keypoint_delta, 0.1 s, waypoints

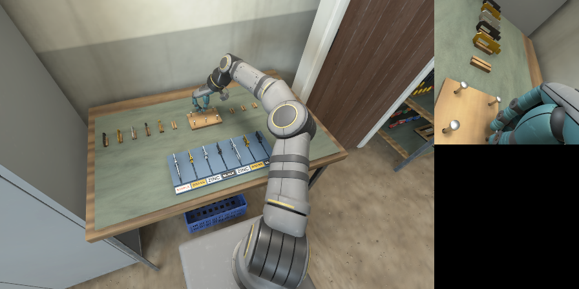R -59 575 622, 0 100 -1, -98 0 18, 1, tips 13 32 106, 21 46 106, 5 46 106. Base. Camera 623, 0 79 61, 100 0 0

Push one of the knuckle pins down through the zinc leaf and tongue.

R501493500494500501503499499t500503498i499500499m500500499 B500500500
